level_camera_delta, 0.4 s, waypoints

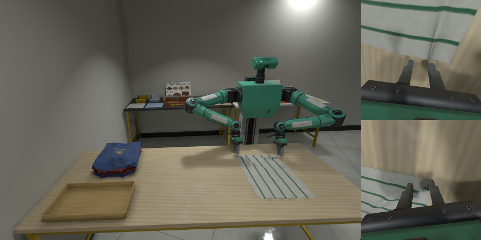R 403 756 1293, 1 96 -28, -28 27 92, 33. L 712 753 1241, 1 96 -29, -2 29 96, 33. Base. Camera 797, -1 35 94, 100 3 0

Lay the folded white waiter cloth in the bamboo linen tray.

R500486500504500500500 L501486498505500500500 B500500500
